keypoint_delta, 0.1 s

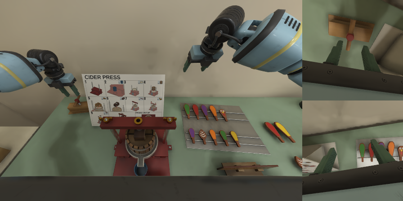R 210 260 444, -3 91 41, 100 0 7, 80. L -454 405 417, 1 100 0, 99 -1 11, 44. Base. Head 0 48. Camera 552, 0 74 67, 100 0 0

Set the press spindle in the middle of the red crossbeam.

R500500500 L495523505500500504501501501 B500500500
